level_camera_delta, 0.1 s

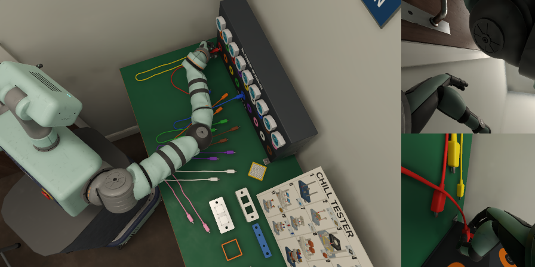R 65 1031 710, 75 59 29, -36 0 93, 4, tips 18 27 90, 15 49 92, 5 37 53. L -520 874 485, 69 -72 5, 62 55 -56, 81, tips 13 10 103, 18 -89 104, 3 -90 105. Base. Camera 1875, 0 95 31, 100 0 0

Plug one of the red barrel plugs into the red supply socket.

R499498499500500500503t500497500i500502500m500500500 L500500500t500500500i500500500m500500500 B500500500
